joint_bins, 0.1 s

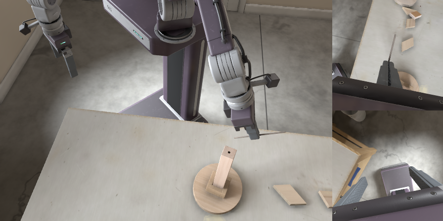R joints -32 40 82 0 59 32, 432 50 106, 0 0 -100, 0 -100 0, 110. L joints 66 36 79 -27 58 82, 164 665 165, -29 30 -91, 71 70 0, 2. Torso joints 684. Camera 627 891 861, -37 -49 -79, -80 60 0

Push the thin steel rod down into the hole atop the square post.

128 128 128 128 128 128 255 119 129 116 117 141 135 0 128
